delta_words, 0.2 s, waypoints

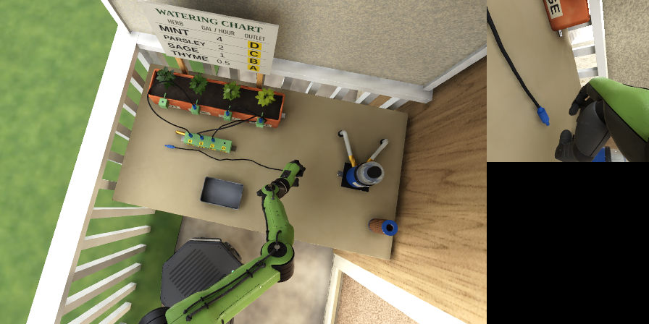R 226 1180 132, 67 74 -6, 18 -8 98, 16, tips 17 25 106, 17 69 107, 7 44 74, -10 40 66. Base. Camera 1234, -1 99 16, 100 1 0

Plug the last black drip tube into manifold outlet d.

R right 1 down 13 away 8 tipnear 1 tipleft 1 close 1t500500500m500500500r500500500 B500500500
